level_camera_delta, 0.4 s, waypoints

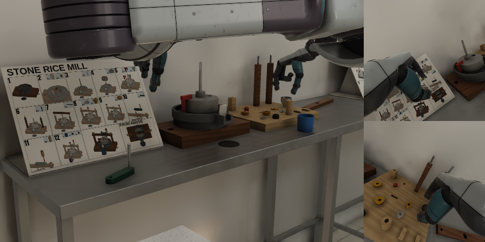R 407 305 1742, -15 99 -4, -68 -7 73, 35, tips 21 20 153, 21 96 155, 9 55 93. L -91 189 1224, -11 91 41, 41 41 -81, 26, tips 22 -26 153, 22 -91 155, 9 -54 93. Base. Camera 419, 0 25 97, 100 0 0

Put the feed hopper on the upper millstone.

R513524524499499501501t500500500i500500500m500500500 L500500500500500500499t500500500i500500500m500500500 B500500500
